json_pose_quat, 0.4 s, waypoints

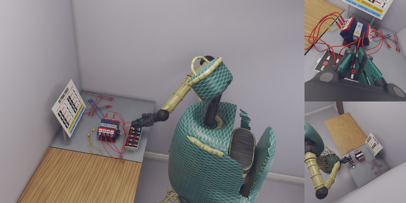R 537 -340 155, 79 16 -59, 25 -97 6, 9. Base. Camera 56 934 1534, 21 -73 -65, -94 -34 8
{"arm": {"position": [0.537, -0.340, 0.155], "rotation": [0.027, -0.882, -0.125, -0.454], "gripper": 0.009}, "base": [0.000, 0.000, 0.000]}

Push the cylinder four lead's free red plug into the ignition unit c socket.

{"arm": {"position": [0.536, -0.332, 0.135], "rotation": [0.054, -0.797, -0.092, -0.595], "gripper": 0.000}}
